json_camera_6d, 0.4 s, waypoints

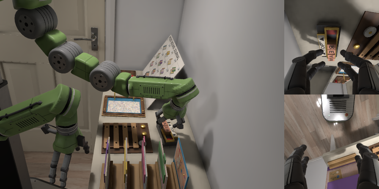R -232 228 803, -9 84 54, 30 -49 82, 126, tips 18 -74 147, 18 74 147, -18 74 147, -18 -74 147. L 110 120 1067, -17 54 83, -98 4 -22, 43, tips 18 30 146, 18 -29 147, -18 -25 146, -18 25 145. Base. Camera 743, 8 -84 -54
{"right": {"position": [-0.232, 0.228, 0.803], "rotation": [-0.949, -0.234, 0.212, 0.303, -0.491, 0.817], "gripper": 0.126, "thumb": [0.018, -0.074, 0.147], "index": [0.018, 0.074, 0.147], "middle": [-0.018, 0.074, 0.147], "ring": [-0.018, -0.074, 0.147]}, "left": {"position": [0.110, 0.120, 1.067], "rotation": [0.146, 0.843, -0.518, -0.975, 0.035, -0.218], "gripper": 0.043, "thumb": [0.018, 0.030, 0.146], "index": [0.018, -0.029, 0.147], "middle": [-0.018, -0.025, 0.146], "ring": [-0.018, 0.025, 0.145]}, "base": [0.000, 0.000, 0.000]}

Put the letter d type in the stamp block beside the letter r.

{"right": {"position": [-0.232, 0.228, 0.803], "rotation": [-0.949, -0.233, 0.212, 0.303, -0.491, 0.817], "gripper": 0.126, "thumb": [0.018, -0.074, 0.147], "index": [0.018, 0.074, 0.147], "middle": [-0.018, 0.074, 0.147], "ring": [-0.018, -0.074, 0.147]}, "left": {"position": [0.083, 0.053, 1.093], "rotation": [-0.115, 0.786, -0.608, -0.992, -0.123, 0.029], "gripper": 0.044, "thumb": [0.018, 0.031, 0.146], "index": [0.018, -0.030, 0.147], "middle": [-0.018, -0.030, 0.147], "ring": [-0.018, 0.030, 0.146]}, "base": [0.000, 0.000, 0.000]}
